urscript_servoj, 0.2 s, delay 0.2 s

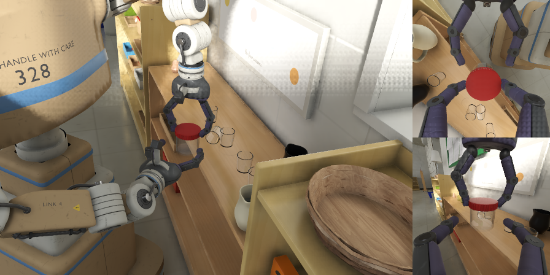R joints 51 16 -79 76 -21 31 129, 353 118 141, -12 99 -5, 99 12 0, 84, tips 0 -51 146, 0 50 146. L joints 124 17 -120 115 -60 17 -163, 355 162 172, 0 0 -100, -98 -19 0, 58, tips 0 42 146, 0 -32 146. Torso joints 345. Camera 734 -549 655, -36 77 -53, 89 45 4
servoj([0.8980, 0.2730, -1.3790, 1.3332, -0.3588, 0.5489, 2.2513]) # right
rq_move(85) # right
set_thumb([0.000, -0.051, 0.146]) # right
set_index([0.000, 0.050, 0.146]) # right
servoj([2.1613, 0.2903, -2.0896, 2.0155, -1.0428, 0.2903, -2.8458]) # left
rq_move(138) # left
set_thumb([0.000, 0.042, 0.146]) # left
set_index([0.000, -0.032, 0.146]) # left
set_torso([0.345])

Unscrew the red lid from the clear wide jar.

servoj([0.8939, 0.1708, -1.3835, 1.2580, -0.3534, 0.5161, 2.2393]) # right
rq_move(84) # right
servoj([2.1606, 0.2897, -2.0898, 2.0133, -1.0428, 0.2919, -2.8493]) # left
rq_move(169) # left
set_thumb([0.000, 0.015, 0.140]) # left
set_index([0.000, 0.006, 0.132]) # left
